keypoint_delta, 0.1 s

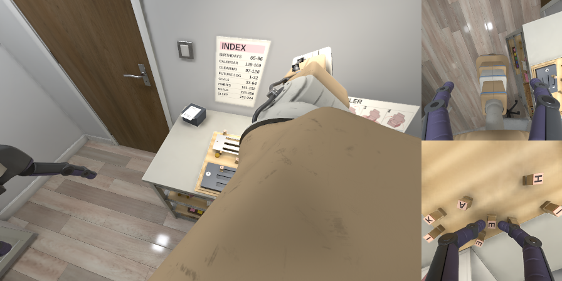R 405 649 502, 0 100 0, -70 0 71, 20, tips 0 -19 146, 0 18 146. L -290 290 87, 0 100 0, 50 0 87, 126, tips 0 75 146, 0 -74 147. Base. Head -60 50. Camera 699, 0 77 64, 100 0 0

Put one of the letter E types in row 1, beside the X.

R500502500497501503503501497t500501500i500500500 L500500500 B500500500 E501500
